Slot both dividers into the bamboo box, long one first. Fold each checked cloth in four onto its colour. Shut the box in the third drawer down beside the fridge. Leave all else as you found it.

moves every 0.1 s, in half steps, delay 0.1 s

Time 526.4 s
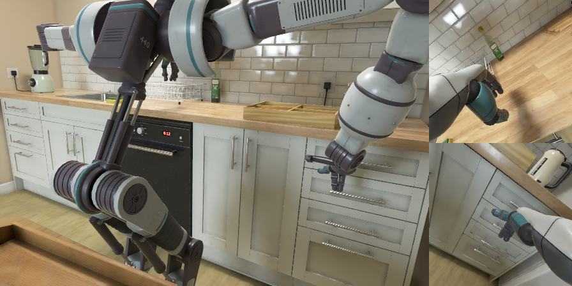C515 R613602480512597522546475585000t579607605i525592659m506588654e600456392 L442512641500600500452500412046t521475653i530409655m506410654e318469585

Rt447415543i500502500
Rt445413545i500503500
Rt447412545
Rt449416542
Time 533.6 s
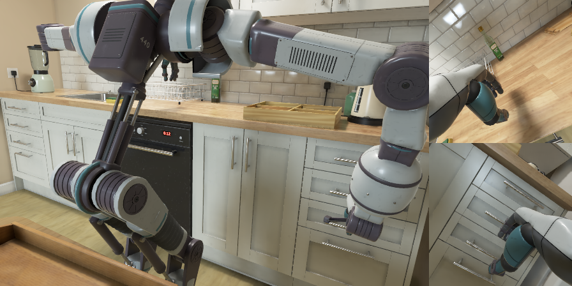C515 R635630483528577557536436568067t522501653i528589655m506588654e601501395 L442512641500600500452500412046t521475653i530409655m506410654e318469585

R505500497
hold
hold
Rt500502500i501498500
R502504504t500505500i501497500m500498500
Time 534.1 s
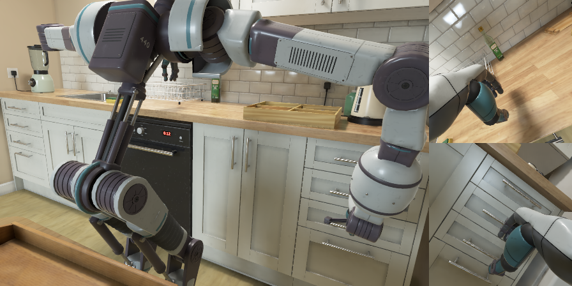C515 R636630482531577556536436568066t522502653i529589655m506588654e601501394 L441512641500600500452500412046t521475653i530409655m506410654e318469585

R505510509t500508500
R508518516t500510500
R513524520500502500500t500511500
R515528524t500511500
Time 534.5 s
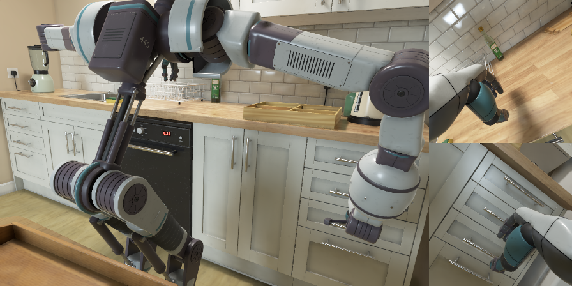C515 R637633485531577556536436568055t522511653i529586655m506586654e600505394 L441512641500600500452500412046t521475653i530409655m506410654e318469585

R514530527t500511500
R515530528t500512500
R515530526t500502500
R513530525t500506499i500495499m500498500
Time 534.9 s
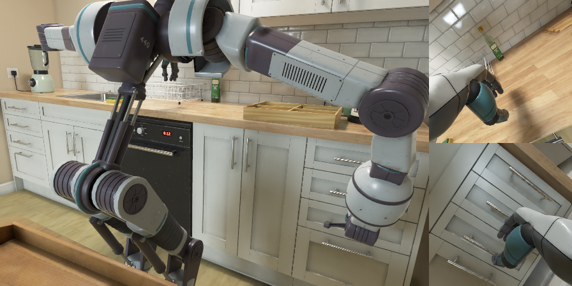C515 R641639491531577556537436567041t522524653i529586655m506586654e596515393 L441512641500600500452500412046t521475653i530409655m506410654e318469585

R514530527t499502500i501500500m499500500
R515528526t499505500i500501500m500501500
R514526522t500505500i500499500m500499500
R509520518t501512498i500493498m500496499
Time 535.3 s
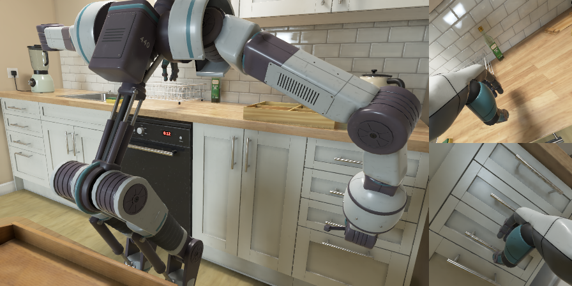C515 R644646497531577556537436567036t521529653i530585655m506586654e593526396 L442512641500600500452500412046t521475653i530409655m506410654e318469585

R505512511t500501500i500501500m500501500
R503504505
Rm500503501
R500500500
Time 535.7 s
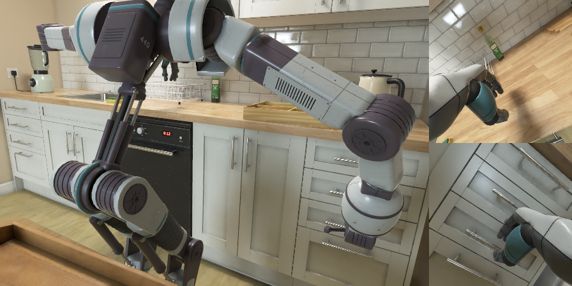C515 R645648499531577556537436567034t521531653i530585655m506586654e592529397 L442512641500600500452500412046t521475653i530409655m506410654e318469585

hold
R500500500503500501500
R501502502
R502506504500500500500
R504510507
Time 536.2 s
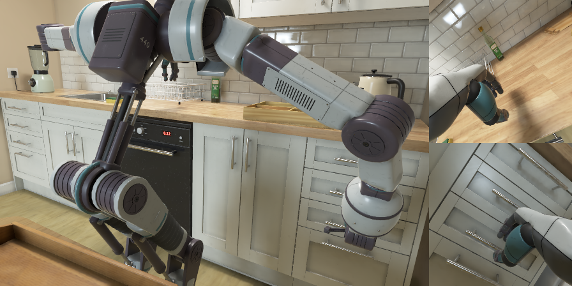C515 R645648499531576557537435566036t521530653i530586655m506587655e592529397 L441512641500600500452500412046t521475653i530409655m506410654e318469585

R505514511
R506516512
R506518512
R508518512
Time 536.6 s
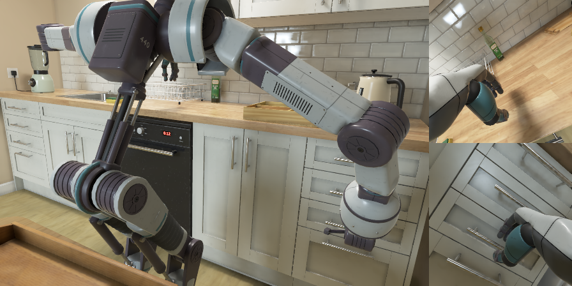C515 R647652501531576557537435567036t521530653i530586655m506587655e590534400 L441512641500600500452500412046t521475653i530409655m506410654e318469585

R507518514
R508518512
R506516512
R504512507
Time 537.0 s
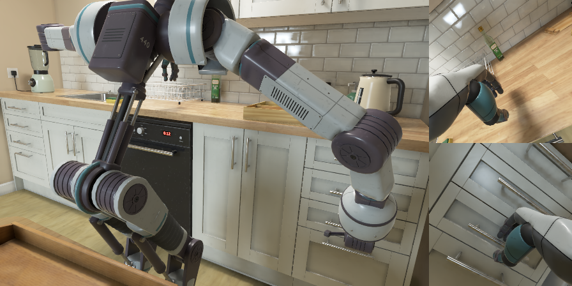C515 R648656504531576557537435567035t521530653i530586655m506585654e589539402 L442512641500600500452500412046t521475653i530409655m506410654e318469585

R504506507
hold
Rm500504501
hold
Rm500505501
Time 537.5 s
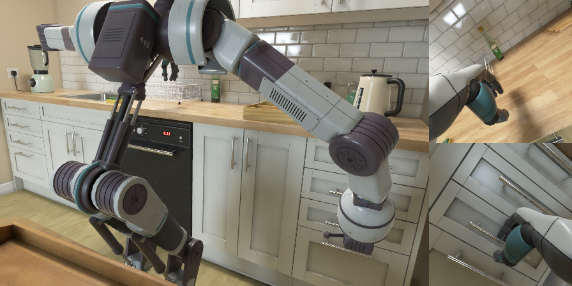C515 R648656504532576557537435566034t521530653i530586655m506583654e588540403 L441512641500600500452500412046t521475653i530409655m506410654e318469585

Rt500502500i500498500m500501501
R502502504t500505500i500495500m500497501
R501500502t500505500i500495500
R500498500t500505500i500495500m500496500
R499496498t500504500i500495500m500495500
Rt500504500i500495500m500495500
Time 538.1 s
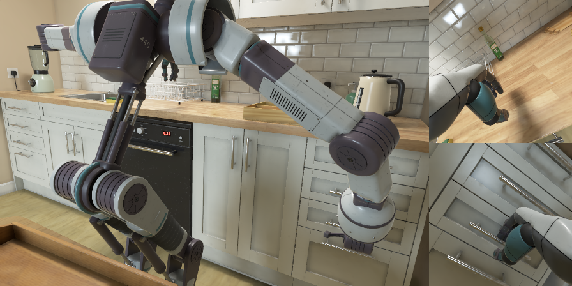C515 R648656504531576557537435567023t521536653i530580655m506579654e589539403 L441512641500600500452500412046t521475653i530409655m506410654e318469585

R499498498t500504500i500494500m500495500
Rt500504500i500494500m500495500
Rt500504500i500494500m500495500
Rt500504500i500499500m500500499
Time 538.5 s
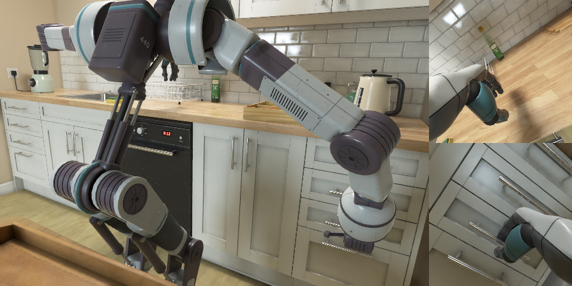C515 R648656504531576557537435567014t522540653i530574655m506574655e589539402 L441512641500600500452500412046t521475653i530409655m506410654e318469585

Rt500504500m500501499
Rt500504500
Rt500504500
Rt500504500
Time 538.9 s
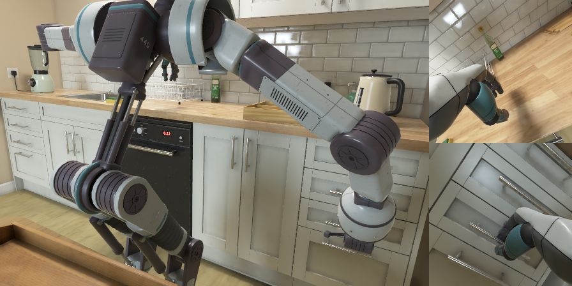C515 R648656504531576557537435567008t522545653i530574655m506574654e589539402 L442512641500600500452500412046t521475653i530409655m506410654e318469585

Rt500504500
Rt499504500
Rt500504499i500495499m500498500
Rt501513495i500488496m500495498
Rt503523490i499482493m500491496
Rt503525489i499481492m501491496
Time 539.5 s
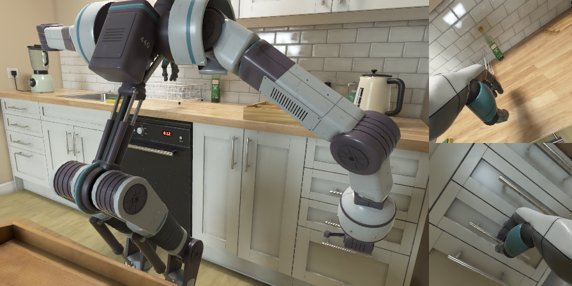C515 R648656504531576557537435567003t522549653i530572655m506574654e589539402 L442512641500600500452500412046t521475653i530409655m506410654e318469585

Rt503525489
Ri500482493
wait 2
R497496495
R495496491
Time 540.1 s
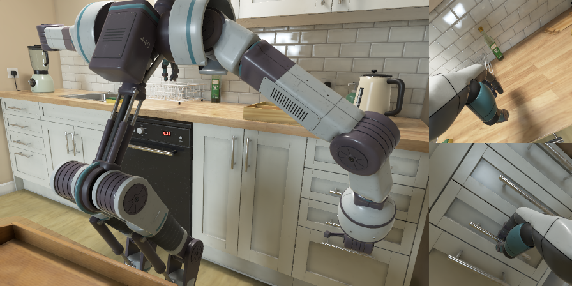C515 R648656504531576557537436567000t522552652i530571654m507572654e589539403 L442512641500600500452500412046t521475653i530409655m506410654e318469585

R493496486
R489496479
R485496474
R483496471
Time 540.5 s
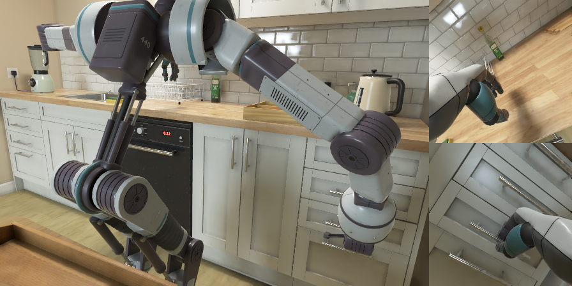C515 R647656502531576557537435567000t522552652i530572655m507573654e589539402 L442512641500600500452500412046t521475653i530409655m506410654e318469585

R483496471
R485496472
R486496473
R487496475
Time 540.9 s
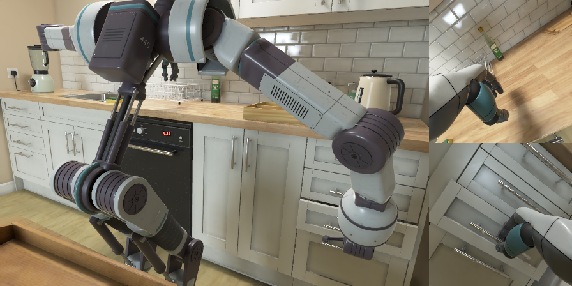C515 R644656497531576557537436567000t522552652i530571654m507572654e588537399 L442512641500600500452500412046t521475653i530409655m506410654e318469585

R487496475
R487494475
R487494475
R487496475
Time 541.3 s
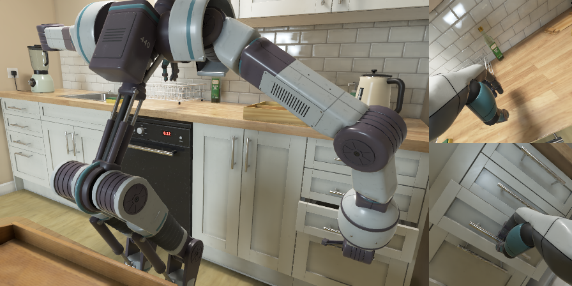C515 R641656492531576557537436567000t522552652i530571654m507572654e588535396 L442512641500600500452500412046t521475653i530409655m506410654e318469585

R488494477
R489494479
R491496482
R495496489
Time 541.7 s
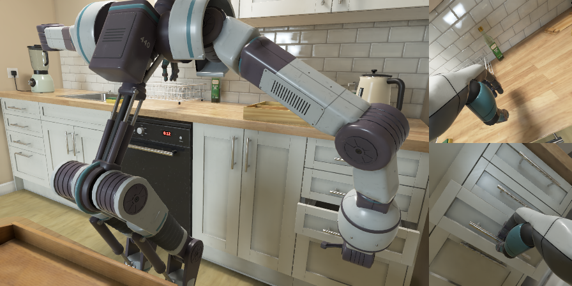C515 R639656488531576557537436567000t522552652i530571654m507572654e587533394 L442512641500600500452500412046t521475653i530409655m506410654e318469585

hold
R498494496
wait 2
R495496491
R492496484e505488497
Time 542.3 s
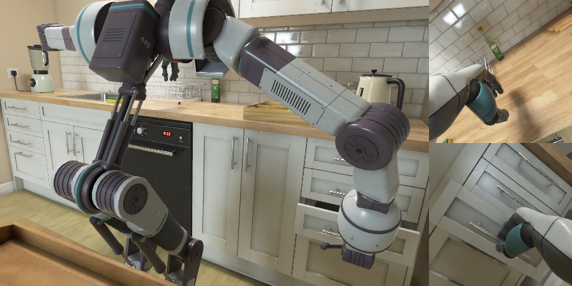C515 R639656487531576557537436567000t522552652i530571654m507572654e587533394 L442512641500600500452500412046t521475653i530409655m506410654e318469585

R483494471t503523490m500492496
R477496460
R473496451
R472496449
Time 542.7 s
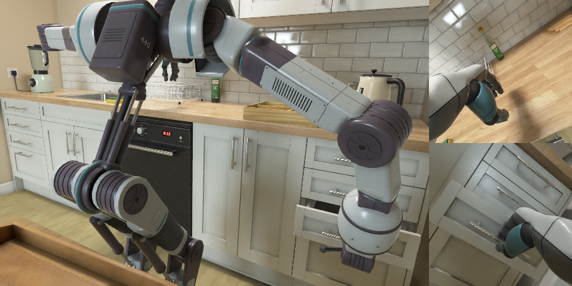C515 R636656482531576557537436567000t522552652i530571654m506572654e587531392 L442512641500600500452500412046t521475653i530409655m506410654e318470585

R472496449
R472496449
R472496449
R472496449
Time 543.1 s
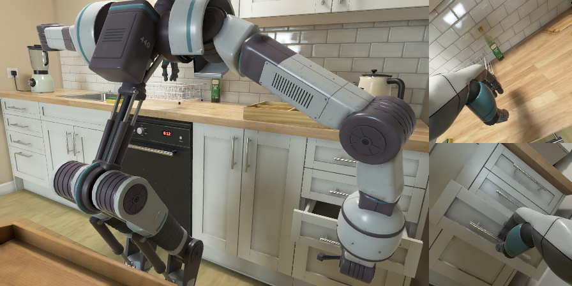C515 R630656472531576557537436567000t522552652i530571654m506572654e586528388 L442512641500600500452500412046t521475653i530409655m506410654e318470585

R472496449
R472496449
R472496449e499486489
R472496449e500486491
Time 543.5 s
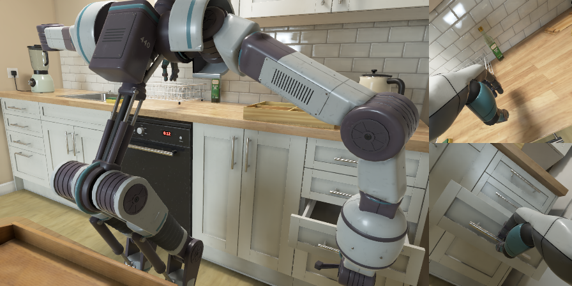C515 R625657461531576557537436567000t522552652i530571654m506572654e585525385 L442512641500600500452500412046t521475653i530409655m506410654e318470585

R472496449
R472496449
R472496449
R472496449
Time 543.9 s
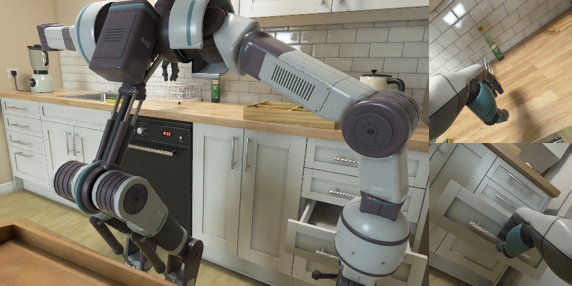C515 R618657450531576557537436567000t522552652i530571654m506572654e584523382 L442512641500600500452500412046t521475653i530409655m506410654e318469585

R473496451
R475496455
R482496464
R488496477
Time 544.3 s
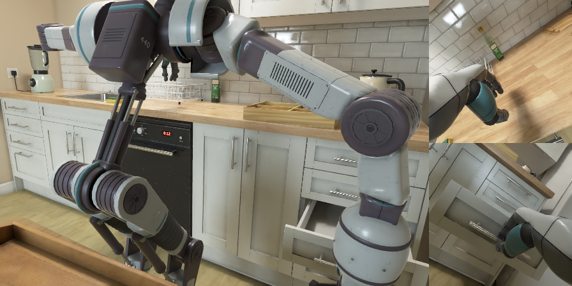C515 R614657442531576557537436567000t522552652i530571654m506572654e582523380 L442512641500600500452500412046t521475653i530409655m506410654e318469585

R495496489
R497496495
hold
hold
